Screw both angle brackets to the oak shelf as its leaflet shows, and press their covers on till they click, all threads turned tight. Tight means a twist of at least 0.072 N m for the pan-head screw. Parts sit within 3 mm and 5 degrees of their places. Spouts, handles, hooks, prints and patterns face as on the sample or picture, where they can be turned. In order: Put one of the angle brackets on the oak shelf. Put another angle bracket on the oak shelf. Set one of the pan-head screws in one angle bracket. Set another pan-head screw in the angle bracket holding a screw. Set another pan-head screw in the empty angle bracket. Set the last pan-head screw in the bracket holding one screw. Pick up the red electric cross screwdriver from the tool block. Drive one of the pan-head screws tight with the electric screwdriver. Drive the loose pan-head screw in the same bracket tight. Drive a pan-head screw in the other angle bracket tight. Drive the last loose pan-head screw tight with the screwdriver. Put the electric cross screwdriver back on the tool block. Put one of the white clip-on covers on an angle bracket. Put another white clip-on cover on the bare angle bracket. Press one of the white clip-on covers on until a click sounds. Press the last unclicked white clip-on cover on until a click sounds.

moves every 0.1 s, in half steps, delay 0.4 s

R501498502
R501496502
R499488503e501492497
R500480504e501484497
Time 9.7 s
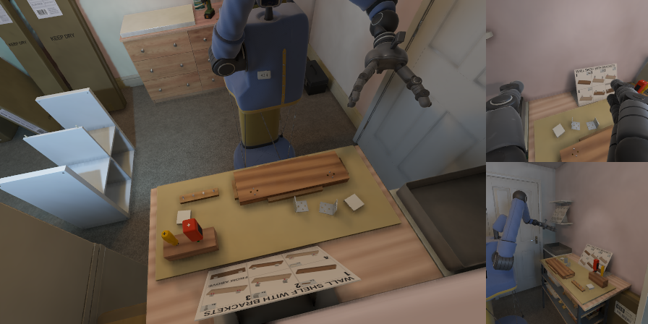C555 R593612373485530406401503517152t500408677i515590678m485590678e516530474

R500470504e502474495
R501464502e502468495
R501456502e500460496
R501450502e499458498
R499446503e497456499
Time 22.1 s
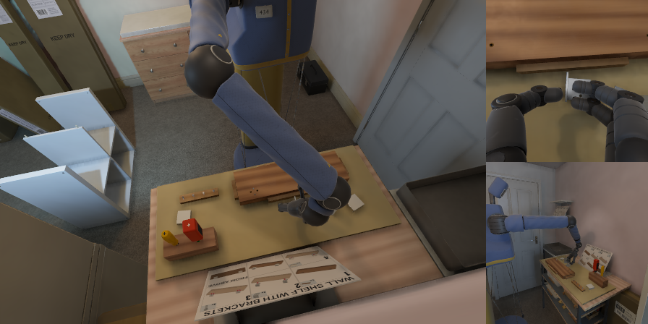C555 R537718341496588547600501506013t500482657i515517659m485517659e475580371

Rt500504501i500496500m500496500
R501496504t500505501i500495500m500495500
Rt500505500i500495500m500495500
Rt500504500i500495500m500495500
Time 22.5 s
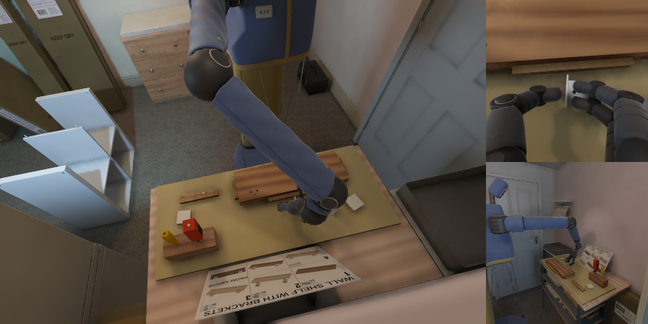C555 R537720342497588547600501506017t500480658i515519660m485519660e474581371

Rt500504500i500495500m500495500
Ri500495500m500495500
Rt500504500i500495500m500495500
Rt500502498i500498499m500498499
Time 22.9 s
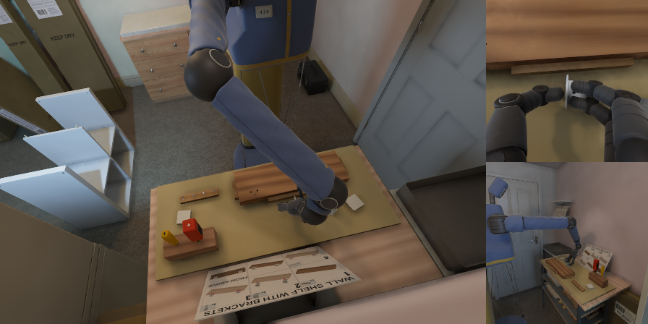C555 R537720342497588547600501506007t500485659i515514660m485514660e474581371

Rt500508493i500493495m500493495
Rt500514489i500489492m500488492
Rt500515489i500487492m500487492
Rt500515491m500487493
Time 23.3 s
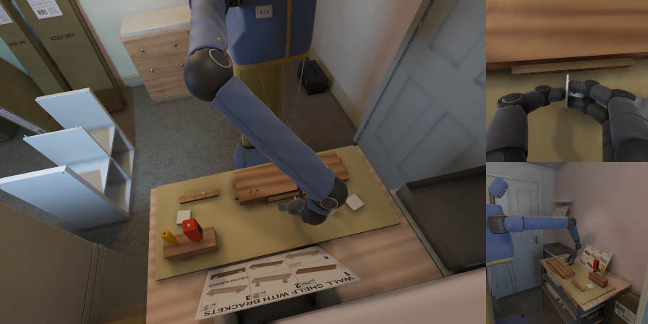C555 R537719342497588547600501506000t500487660i515510661m485510661e474581371

hold
hold
R501490502
R501480504
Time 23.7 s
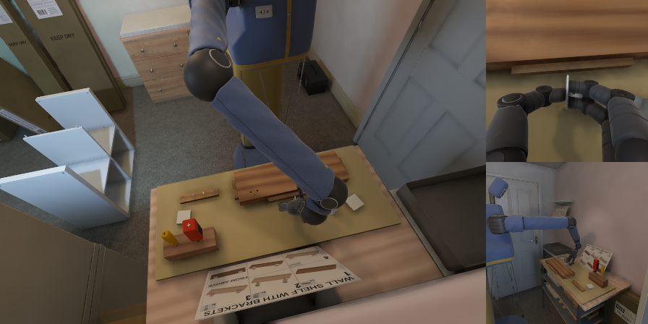C555 R537720342497588547600501506000t500489657i515508659m485509659e474581371

R504468505497496499500
R510460509497490499500e513468499
R518456512495480498500
R528458517494472496500
R534464521492468495500
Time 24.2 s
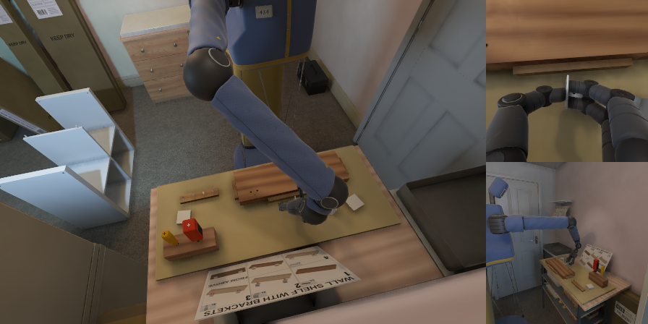C555 R537717342497588547600501506000t500489657i515509659m485509659e473579371

R536470522492466495500
R540474525492464495500
R542476527494462496500
R542478525494462496500e546486508
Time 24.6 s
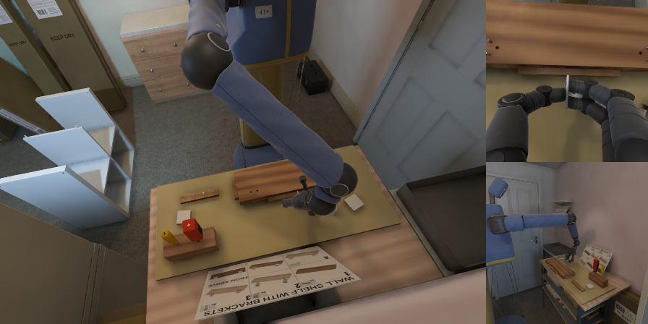C555 R541709345492590542598499522000t500489657i515509659m485509659e477569372

R544480526493462498500e546494508
R542482527495462498500e551490510
R543484528496462500500e564478516
R544484526496462500500
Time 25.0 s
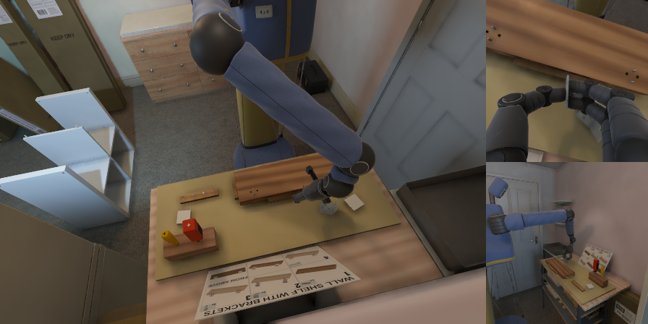C555 R548705349486593535590497544000t500489657i515509659m485509659e483563373

R545484528496462501500
R545486528496462501500
R545488528497462503500
R542490527500462504500
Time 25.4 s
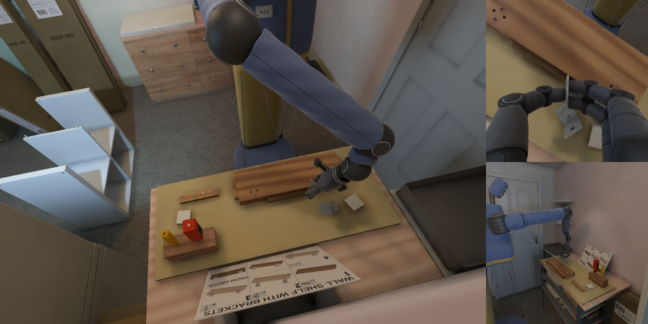C555 R558701354478594525572498570000t500489657i515509659m485509659e496558377

R543492528500462504500
R545494528500462504500
R547494527500462506500e574502531
R547496527500462506500e568516527
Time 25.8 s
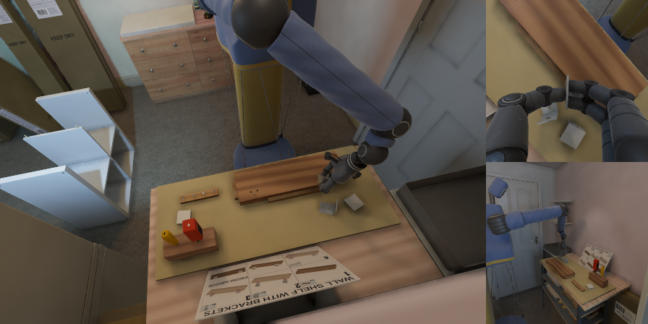C555 R567699359470594516550501587000t500489657i515509659m485509659e511553382

R545498528503462507500
R543502528504464509500
R542504527502464510500
R540508525501466508500
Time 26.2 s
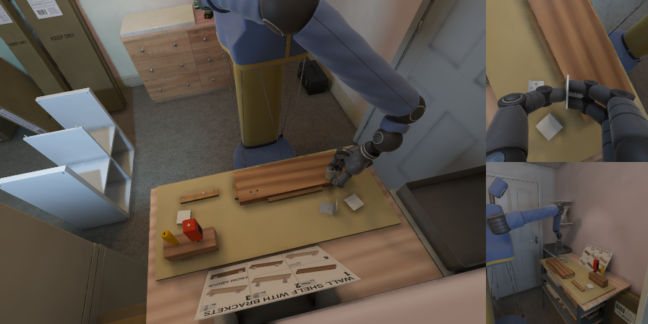C555 R577698364463593507523502597000t500489657i515509659m485509659e525552388

R534510521503470507500e557524532
R525512516503478507500e540536519
R517516511502484506500e528540511
R507514506
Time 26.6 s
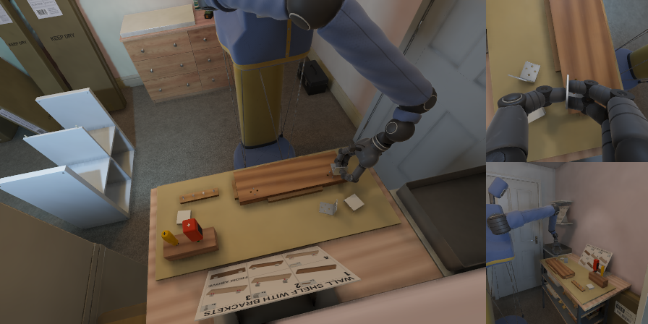C555 R586699369457590498496500600000t500489657i515509659m485509659e540553396

R502512506500496500500
R501504504
R500502504i500487493m500486492
hold
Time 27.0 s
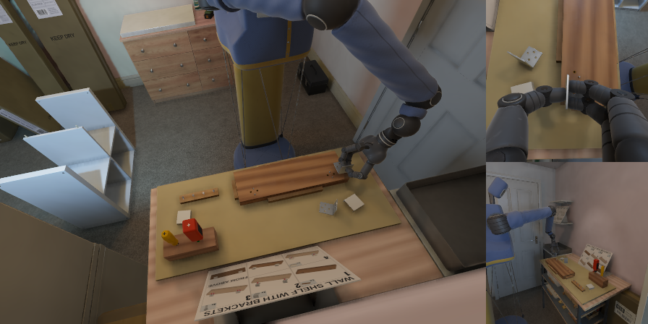C555 R591703371453588493481497598000t500489657i515509659m485509659e546559399

hold
hold
hold
hold
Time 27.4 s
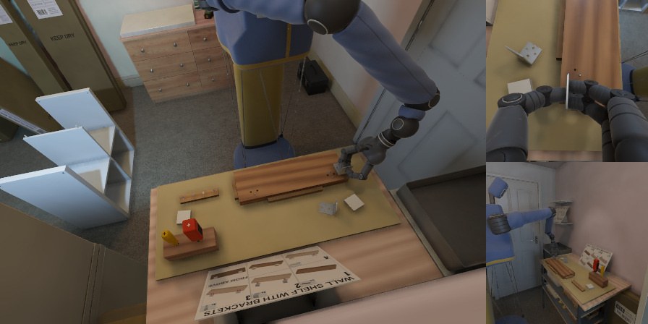C555 R591704372454588493481498598000t500489657i515509659m485509659e547560399

R498496501
hold
hold
hold
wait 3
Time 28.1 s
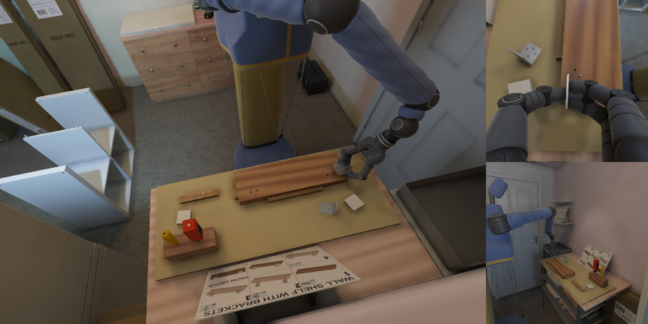C555 R591704372454588493481498598000t500489658i515508659m485508659e546560399

R496498500
R492498497
R485500495
R480500493
R474500489
R472502487498502501500
R472504489
R477504492
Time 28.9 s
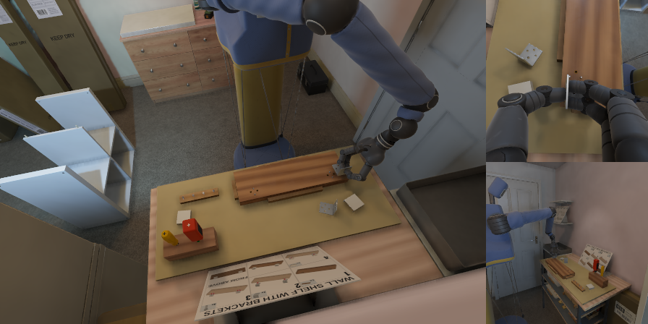C555 R589705370454588493481498598000t500489658i515508659m485508659e544559398

R485506495
R491508499
R496510501
R499510503
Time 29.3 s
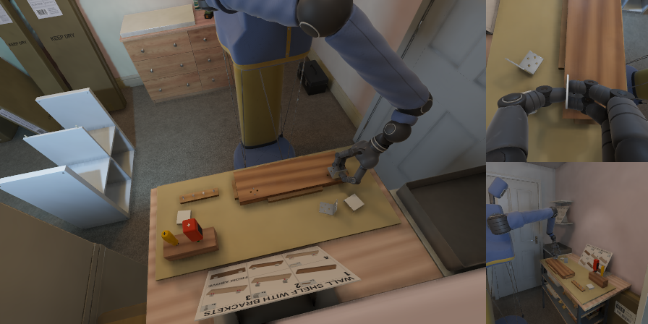C555 R584706368453588493481498598000t500489658i515508659m485508659e541559396

R501510502
R501508502
R501506502
hold
